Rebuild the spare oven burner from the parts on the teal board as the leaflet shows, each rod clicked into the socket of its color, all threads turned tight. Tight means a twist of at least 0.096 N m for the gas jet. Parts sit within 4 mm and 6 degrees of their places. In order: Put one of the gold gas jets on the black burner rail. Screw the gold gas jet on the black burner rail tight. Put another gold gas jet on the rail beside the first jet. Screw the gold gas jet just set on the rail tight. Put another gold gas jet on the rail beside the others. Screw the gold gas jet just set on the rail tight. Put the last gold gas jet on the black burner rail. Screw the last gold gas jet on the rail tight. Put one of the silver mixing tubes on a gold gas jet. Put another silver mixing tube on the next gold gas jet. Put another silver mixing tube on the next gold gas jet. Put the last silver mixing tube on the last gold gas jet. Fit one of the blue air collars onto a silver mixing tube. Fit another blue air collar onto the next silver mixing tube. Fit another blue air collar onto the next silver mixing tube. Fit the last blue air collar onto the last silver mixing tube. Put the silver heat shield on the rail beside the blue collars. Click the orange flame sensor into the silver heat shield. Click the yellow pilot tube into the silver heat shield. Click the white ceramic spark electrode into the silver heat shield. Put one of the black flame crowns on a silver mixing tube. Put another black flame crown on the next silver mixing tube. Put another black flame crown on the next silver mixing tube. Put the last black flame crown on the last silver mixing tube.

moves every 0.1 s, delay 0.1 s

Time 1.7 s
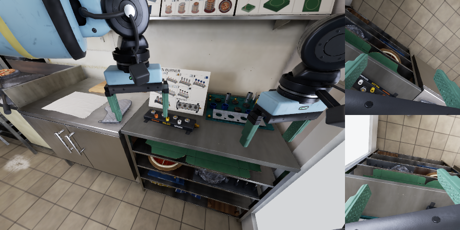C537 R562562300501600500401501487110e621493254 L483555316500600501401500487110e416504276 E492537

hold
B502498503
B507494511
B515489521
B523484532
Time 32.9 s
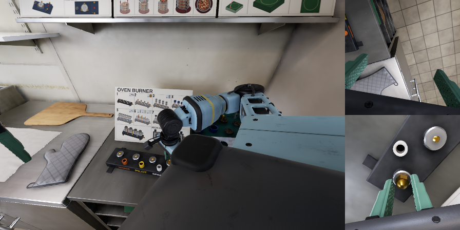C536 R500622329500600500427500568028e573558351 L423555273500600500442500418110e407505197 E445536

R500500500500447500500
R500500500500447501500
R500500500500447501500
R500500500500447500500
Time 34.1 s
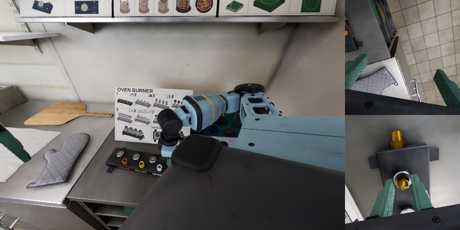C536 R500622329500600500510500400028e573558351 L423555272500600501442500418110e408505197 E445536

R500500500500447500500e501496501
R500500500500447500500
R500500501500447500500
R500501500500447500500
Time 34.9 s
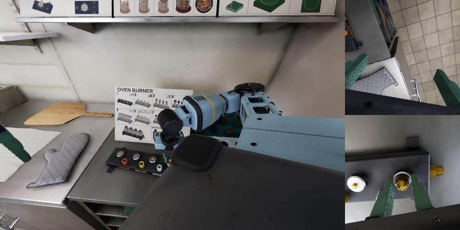C536 R500622329499600500599501514028e573557352 L423555272500600500442500418110e408505197 E445536

R500500500500447500500e499496501
R500500501500447500500
R499500500500451501500
R500500500500469501500
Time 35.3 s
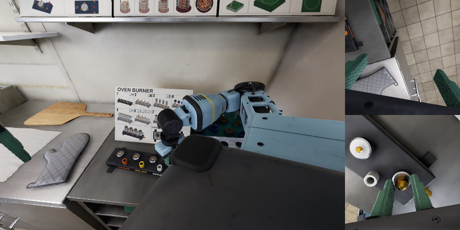C536 R500622329500600500559500581028e573556352 L424555272500600500442500418110e408505197 E445536

R500500500500489500500
hold
R500500500500501500472
hold
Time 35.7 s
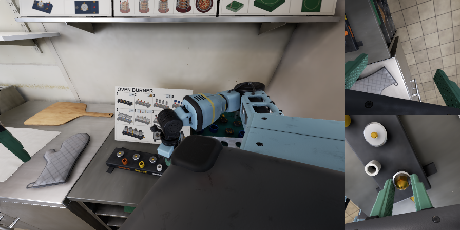C536 R500622329499600500543500590028e573556352 L424555272500600500442500418110e408505197 E445536

R500500500500500500500
hold
hold
hold
R501500501500522500500
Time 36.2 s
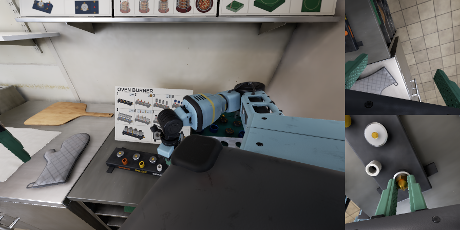C536 R500622329499600500544500590018e573556352 L424555272500600501442500418110e408505197 E445536

R501500501500544499500
R501500501500551499500
R501500501500552499500
R501500501500552499500
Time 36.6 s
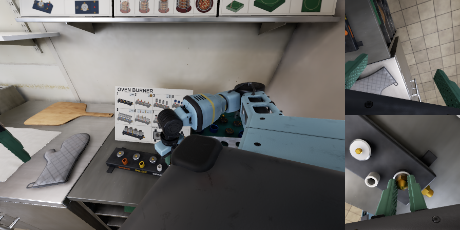C536 R500622329499600500587501549018e574557351 L424555272500600500442500418110e408505197 E445536

R501500501500553499500
R501500501500553499500
R501500501500552499500e499498500
R500500501500552499500
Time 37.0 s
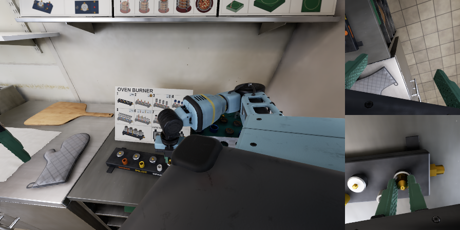C536 R500622329499600500596501472018e574557351 L423555272500600501442500418110e408505197 E445536

R500500501500552499500
R500500501500553499500
R500500501500552499500
R500500501500552499500
